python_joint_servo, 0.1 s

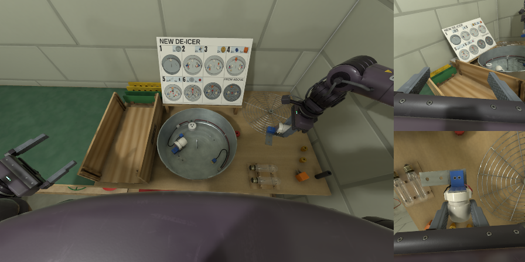R joints 104 69 -116 100 -73 6 -133, 453 -362 156, 1 8 -100, 96 -27 -1, 38. L joints 54 122 -126 112 59 53 -119, 284 434 268, 82 -57 -7, -56 -75 -35, 110. Torso joints 847. Base. Camera 121 2 683, 51 2 -86, 3 -100 0
right.servo_j([1.809, 1.197, -2.029, 1.747, -1.276, 0.105, -2.329])
right.gripper.move(0.038)
left.servo_j([0.942, 2.122, -2.199, 1.950, 1.035, 0.925, -2.084])
left.gripper.move(0.110)
torso.move(0.847)
base.move(0.000, 0.000, 0.000)

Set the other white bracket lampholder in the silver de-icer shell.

right.servo_j([1.786, 1.144, -1.983, 1.868, -1.288, 0.050, -1.852])
right.gripper.move(0.000)
left.servo_j([0.946, 2.118, -2.205, 1.946, 1.037, 0.925, -2.085])
torso.move(0.849)
